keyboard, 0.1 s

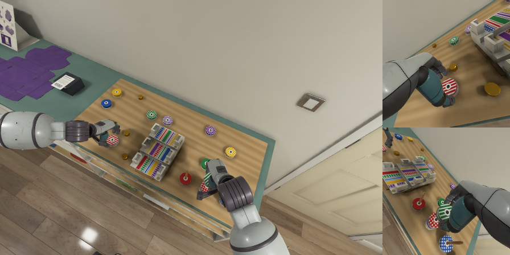R 163 755 259, 0 100 0, -1 0 100, 52, tips 22 21 153, 30 93 154, 6 93 154. L -341 890 514, 0 100 0, -31 0 -95, 69, tips 22 -13 153, 29 -103 155, 6 -103 155. Base. Camera 944, 9 82 57, 99 -10 0

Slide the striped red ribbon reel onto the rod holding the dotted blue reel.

R> f8 x15 L> f5 x17
